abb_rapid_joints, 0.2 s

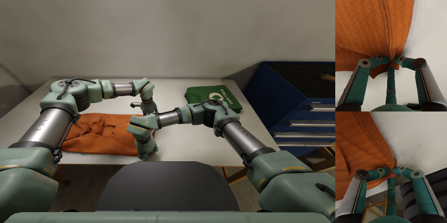R joints 72 -2 -96 104 -144 109 41, 339 101 814, 1 1 -100, -87 -50 -1, 8, tips 0 -14 144, 10 5 143, -10 6 143. L joints 85 20 -106 78 -115 84 64, 562 110 816, 0 0 -100, 86 50 0, 11, tips 0 14 145, 11 -7 144, -11 -7 145. Torso joints 356. Base. Head 0 48. Camera 105 1 1389, 67 0 -75, 0 -100 0
T_ROB_R: MoveAbsJ [71.8,-1.8,-95.5,103.8,-144.4,108.8,41.5], vmax, fine, tool0;
T_ROB_R: g_MoveTo 8.5;
T_ROB_R: Set_thumb [0.0,-13.8,143.6];
T_ROB_R: Set_index [10.0,5.0,142.7];
T_ROB_R: Set_middle [-10.1,6.0,142.9];
T_ROB_L: MoveAbsJ [85.2,20.5,-106.2,77.6,-115.3,84.4,63.7], vmax, fine, tool0;
T_ROB_L: g_MoveTo 10.8;
T_ROB_L: Set_thumb [0.0,14.3,144.7];
T_ROB_L: Set_index [10.7,-7.3,144.1];
T_ROB_L: Set_middle [-11.2,-6.7,144.5];
Set_torso [356.3];
Set_base [0.0,0.0,0.0];
Set_head [0.0,47.9];

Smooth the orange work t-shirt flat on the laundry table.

T_ROB_R: MoveAbsJ [71.6,-1.9,-95.7,103.4,-144.3,108.7,41.2], vmax, fine, tool0;
T_ROB_R: g_MoveTo 0.0;
T_ROB_R: Set_thumb [0.0,-3.0,139.4];
T_ROB_R: Set_index [-2.0,-1.0,135.6];
T_ROB_R: Set_middle [1.9,-1.1,135.8];
T_ROB_L: MoveAbsJ [85.0,20.5,-106.3,77.2,-115.2,84.4,63.4], vmax, fine, tool0;
T_ROB_L: g_MoveTo 0.0;
T_ROB_L: Set_thumb [0.0,9.3,142.7];
T_ROB_L: Set_index [4.8,-2.3,141.0];
T_ROB_L: Set_middle [-4.3,-2.2,140.5];
